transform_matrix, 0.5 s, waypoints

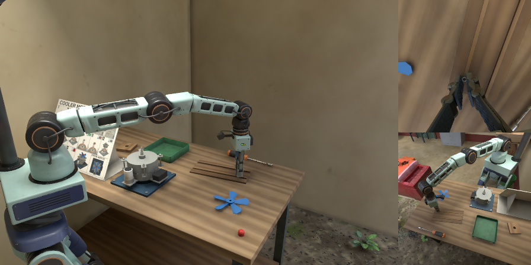R 729 -132 37, 2 -1 -100, 45 89 0, 9. Base. Camera -111 -1040 742, 52 76 -39, 82 -57 0
matrix: -0.892 0.452 0.016 0.729 0.452 0.892 -0.008 -0.132 -0.018 0.000 -1.000 0.037; gripper: 0.009
base: 0.000 0.000 0.000

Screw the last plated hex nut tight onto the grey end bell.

matrix: -0.954 0.298 0.015 0.713 0.298 0.955 -0.005 -0.118 -0.016 -0.001 -1.000 0.067; gripper: 0.007
